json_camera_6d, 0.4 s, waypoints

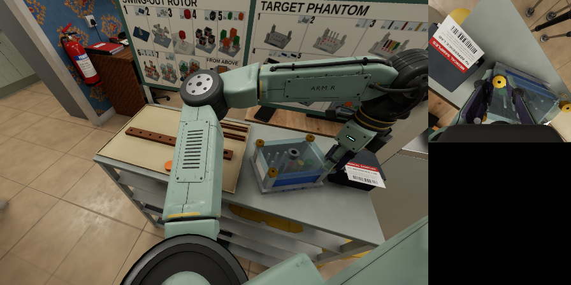R 328 57 454, 0 68 73, -86 38 -35, 24. Base. Head -23 47. Camera 1348, 0 -68 -73
{"arm": {"position": [0.328, 0.057, 0.454], "rotation": [0.513, 0.628, -0.584, -0.858, 0.375, -0.350], "gripper": 0.024}, "base": [0.000, 0.000, 0.000], "head": [-0.401, 0.821]}

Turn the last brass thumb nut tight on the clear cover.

{"arm": {"position": [0.328, 0.056, 0.455], "rotation": [-0.357, 0.683, -0.637, -0.934, -0.262, 0.243], "gripper": 0.015}, "base": [0.000, 0.000, 0.000], "head": [-0.400, 0.821]}
